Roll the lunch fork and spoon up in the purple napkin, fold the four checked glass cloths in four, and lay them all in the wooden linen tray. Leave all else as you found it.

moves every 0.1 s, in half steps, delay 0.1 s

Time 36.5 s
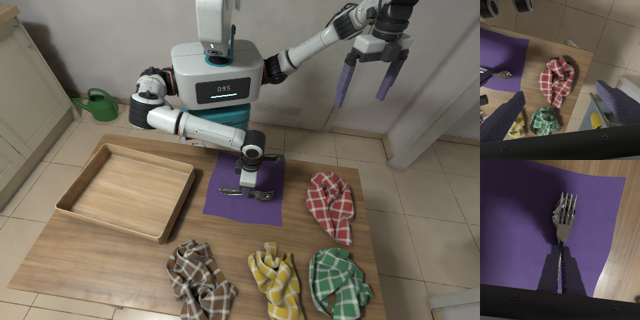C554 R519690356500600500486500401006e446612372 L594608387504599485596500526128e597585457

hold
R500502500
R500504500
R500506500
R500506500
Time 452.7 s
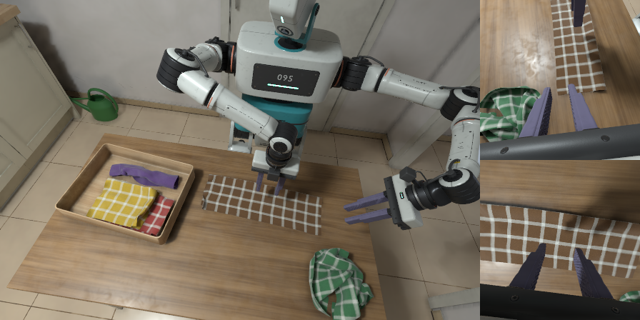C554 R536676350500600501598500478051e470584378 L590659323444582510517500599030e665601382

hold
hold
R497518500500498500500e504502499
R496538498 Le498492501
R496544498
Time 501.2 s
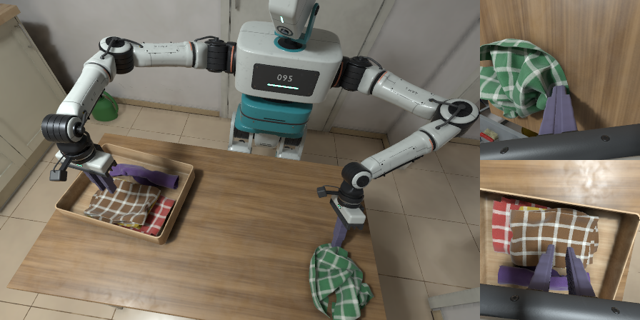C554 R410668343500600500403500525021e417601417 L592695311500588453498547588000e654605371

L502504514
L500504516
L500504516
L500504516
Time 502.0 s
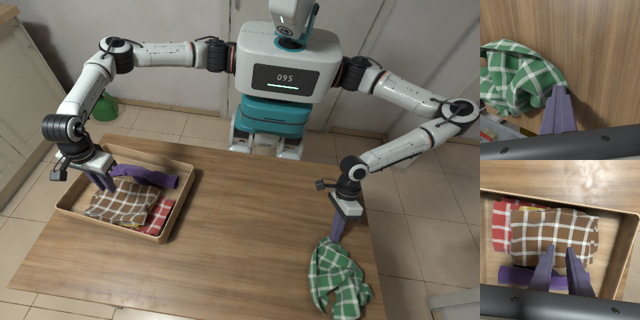C554 R410668343500600500403500525021e417601417 L592695317501588453498547588000e656605373

L500504516
L500504516
L499506514
L501506510
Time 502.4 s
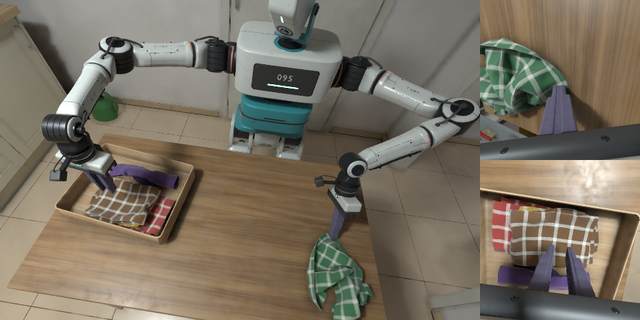C554 R410668343500600500403500525021e417601417 L592695320500588453498547588000e657605373

hold
R500500500
hold
L501504502504498499500
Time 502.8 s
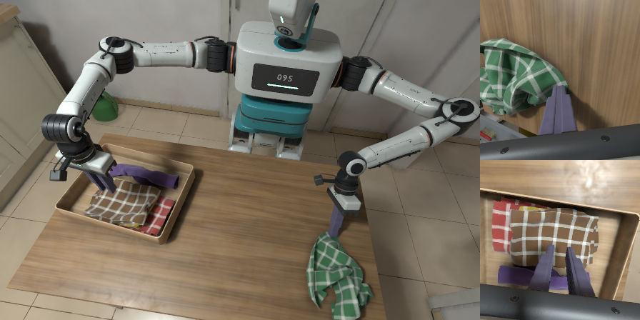C554 R410668343500600500403500525021e417601417 L592695320501588452498548588000e657605373

L503494503512496498500
L504482505520492499512
L501476502524492501500
L500478503527494501524
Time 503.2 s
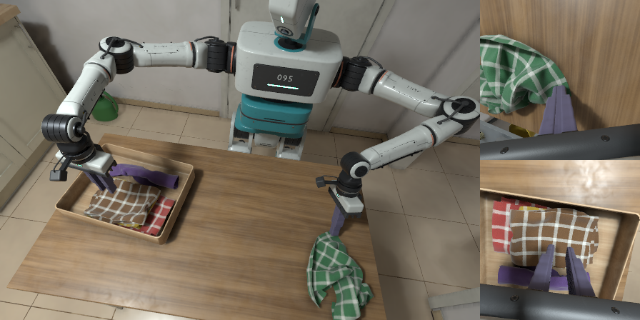C554 R410668343500600500403500525021e417601417 L593692321503593464494536593000e656603372

L503484503527494504500
L501486502527494504530
L503486503525494502500
L503486503525494502512
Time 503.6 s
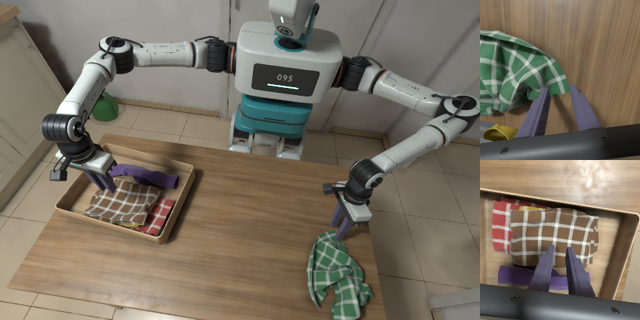C554 R410668343500600500403500525021e417601417 L593689322502599484489516598036e653601371

L503486503525494502500
L501488502523494502500
L501492502514496501500
L500498500
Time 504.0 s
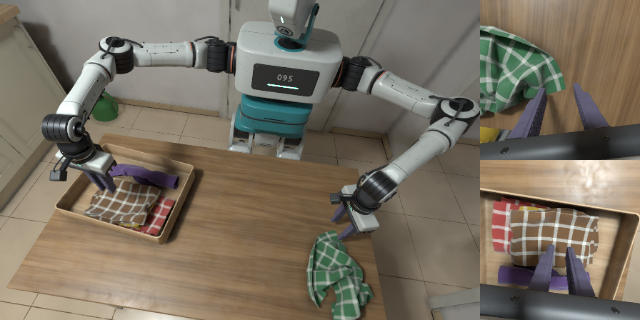C554 R410668343500600500403500525021e417601417 L593686322500600500485500599048e650601369

hold
hold
L502512496500492500500
L503526495500482500500
L502532496500482500500
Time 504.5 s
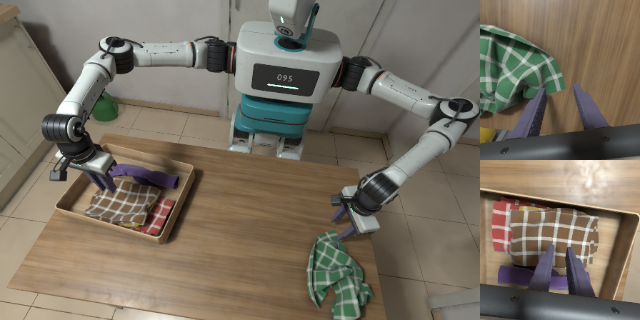C554 R410668343500600500403500525021e417601417 L594688322500600501480499598048e649602368

L502530496500484500500e493504495
L500530497
L499526498
L501518502
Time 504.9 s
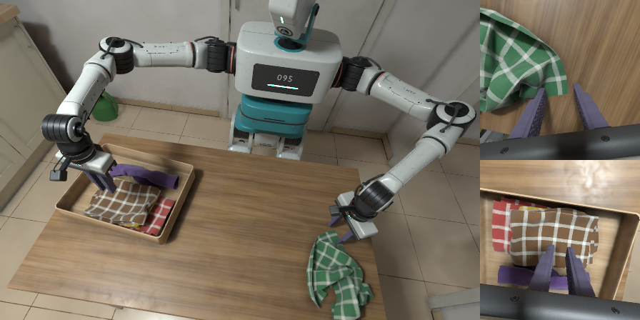C554 R410668343500600500403500525021e417601417 L594695321500600501471499596048e648604366

hold
hold
hold
hold
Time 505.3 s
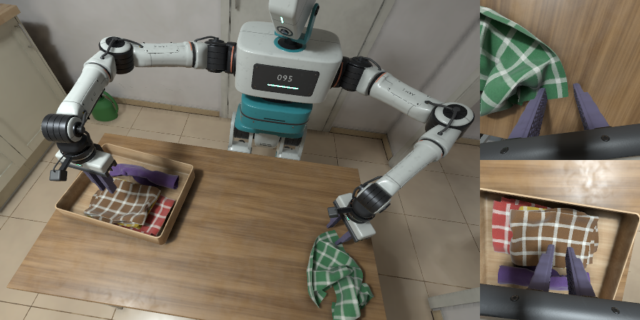C554 R410668343500600500403500525021e417601417 L594696321500600501472499596048e648605367

L500502500
L500504500
L500504500
L500506500
hold
L500506500500500500496
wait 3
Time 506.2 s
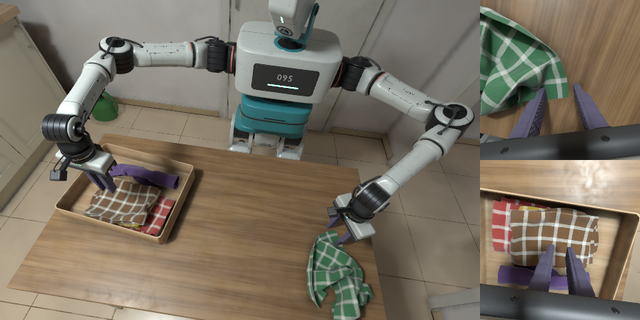C554 R410668343500600500403500525021e417601417 L594696321500600500471500596044e648605367

L501506502503500500495
hold
L500506503502500499495
hold
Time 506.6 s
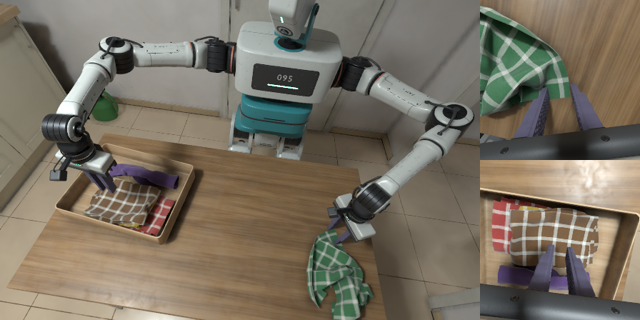C554 R410668343500600500403500525021e417601417 L594696321500600500471500596034e648605366

L500506503501500502496
hold
L500506503503500500495
L500508503
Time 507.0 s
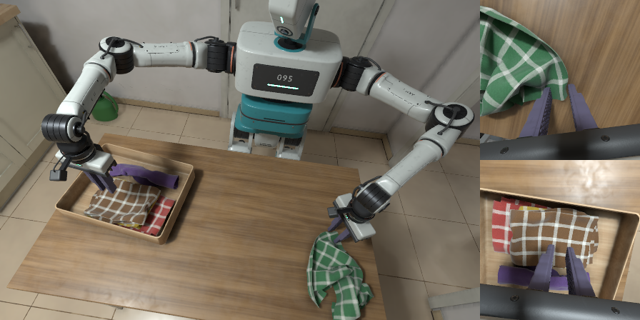C554 R410668343500600500403500525021e417601417 L594696321500600500471500596025e648605367

L500508503502500499495
hold
L501506504503502500496
hold
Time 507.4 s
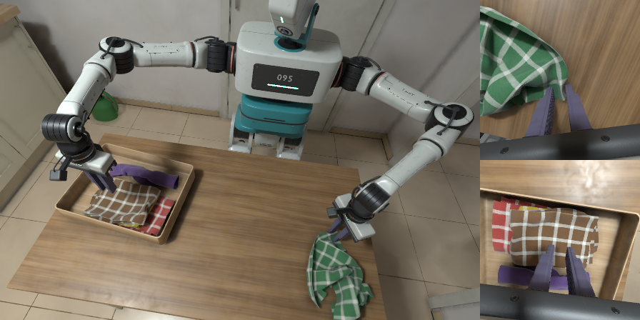C554 R410668343500600500403500525021e417601417 L594696321501600500471501596017e648605366

L500506503501500502495
hold
L501506504502500499497
hold
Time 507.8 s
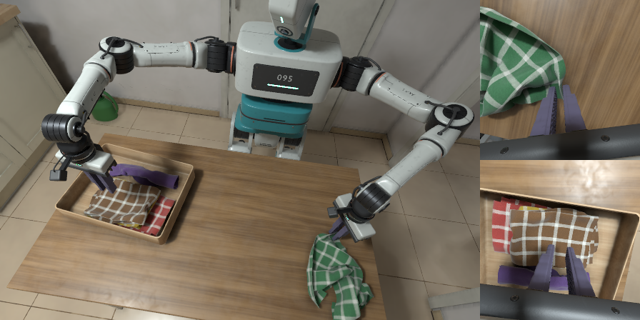C554 R410668343500600500403500525021e417601417 L594696321500600500471500596008e648605366

hold
hold
L501506502501500502497
hold
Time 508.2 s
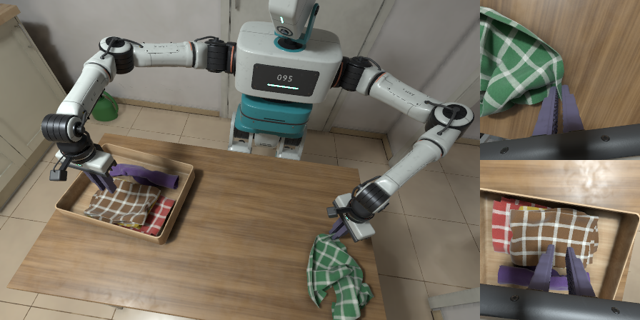C554 R410668343500600500403500525021e417601417 L594696321501600500471500596003e648605367

L501504502502500499497
L501504502502500499500
hold
hold
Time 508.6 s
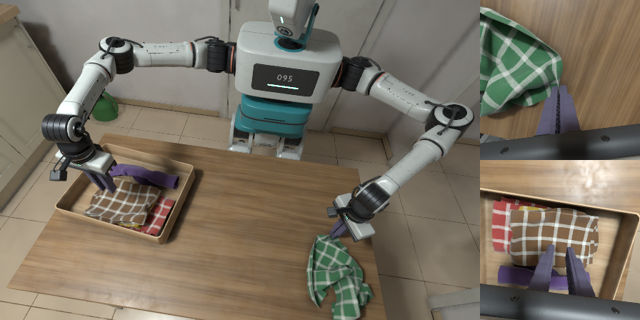C554 R410668343500600500403500525021e417601417 L594696321501600500471500596003e648605366

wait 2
R504494505499492496503 L497472500501496502500
R509490508497482490500 L493440498501490502500
R511486509495480488500 L492424499500488500500
R509486511495482488505 L490426501500488500500
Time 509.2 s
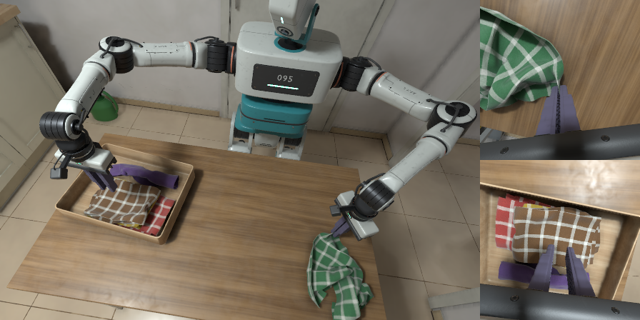C554 R412666344505600499402505517022e416601419 L593688321500600500467499594003e649601368

R509486511495482488500 L490432501501482502500
R511488509497480490500 L488434502501478502500
R511488509497480490500 L487438503503474500500e490466503
R511486509495480488503 L485440505501472502500
